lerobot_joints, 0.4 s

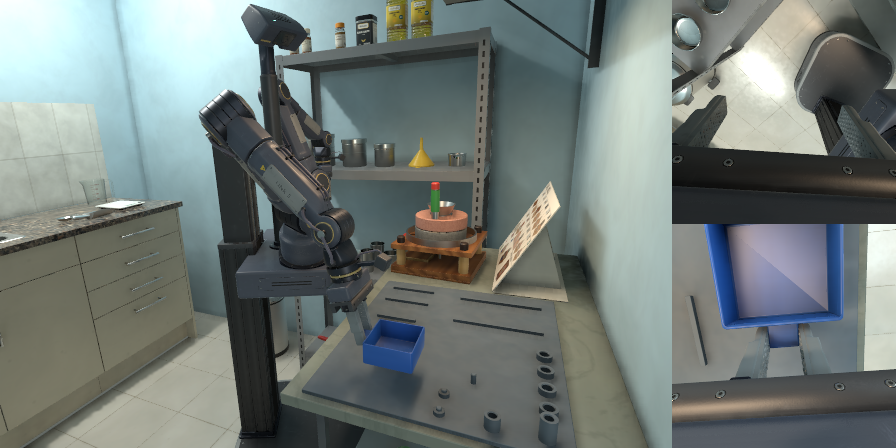R joints -47 -28 -103 120 -54 32 -2, 207 -538 90, 23 -11 -97, -41 -91 1, 27. L joints 48 -29 -18 132 -19 58 -40, 96 412 211, 1 0 -100, 30 -95 0, 110. Torso joints 548. Base. Camera 180 -1244 503, -2 97 -25, 100 1 -5
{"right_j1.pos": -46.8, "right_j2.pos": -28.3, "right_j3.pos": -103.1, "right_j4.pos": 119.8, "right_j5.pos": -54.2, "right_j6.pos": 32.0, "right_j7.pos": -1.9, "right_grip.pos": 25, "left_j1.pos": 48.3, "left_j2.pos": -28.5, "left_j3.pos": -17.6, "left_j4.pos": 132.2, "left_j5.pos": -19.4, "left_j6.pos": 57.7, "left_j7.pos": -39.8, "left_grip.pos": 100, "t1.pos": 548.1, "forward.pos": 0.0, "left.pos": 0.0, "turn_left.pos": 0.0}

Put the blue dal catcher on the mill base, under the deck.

{"right_j1.pos": -47.2, "right_j2.pos": -16.8, "right_j3.pos": -88.4, "right_j4.pos": 120.4, "right_j5.pos": -42.7, "right_j6.pos": 37.8, "right_j7.pos": 6.3, "right_grip.pos": 0, "left_j1.pos": 48.3, "left_j2.pos": -28.5, "left_j3.pos": -17.7, "left_j4.pos": 132.2, "left_j5.pos": -19.4, "left_j6.pos": 57.8, "left_j7.pos": -39.9, "left_grip.pos": 100, "t1.pos": 548.1, "forward.pos": 0.2, "left.pos": 0.0, "turn_left.pos": 0.0}
